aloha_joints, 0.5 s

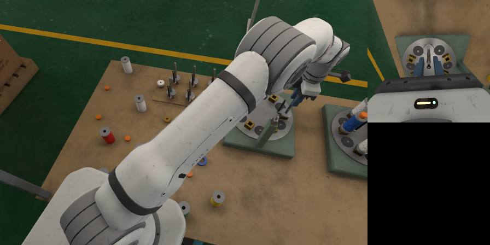R joints 30 59 64 0 57 48, 657 -351 958, 0 0 -100, -98 -20 0, 23. Torso joints 611. Base. Camera 71 -148 1605, 47 19 -86, 36 -93 -1
[0.531, 1.033, 1.118, 0.001, 0.994, 0.842, 0.21, 0.611, 0.000, 0.000, 0.000]

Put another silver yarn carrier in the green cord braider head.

[0.468, 0.953, 1.188, 0.001, 1.002, 0.769, 0.21, 0.611, 0.000, 0.000, 0.000]
